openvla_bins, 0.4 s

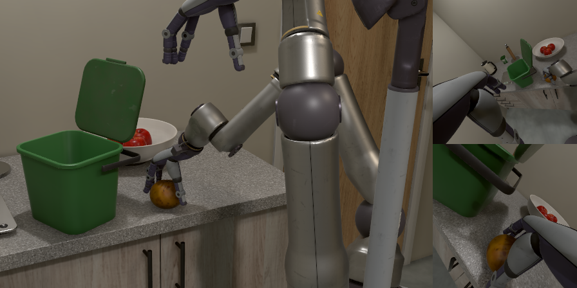R -132 129 1552, -5 95 31, -76 -23 60, 106, tips 16 -9 137, 28 112 138, 5 113 138, -17 113 134. L -16 -153 1075, -2 94 34, 88 18 -44, 106, tips 17 12 136, 28 -115 137, 6 -116 138, -18 -116 134. Camera 685, 2 -94 -34

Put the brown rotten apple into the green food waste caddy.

128 129 129 128 128 128 242 128 130 128 128 126 128 128 125 128 128 125 128 128 128 128 128 128 128 255 128 128 128 128 128 128 128 128 128 128 128 128
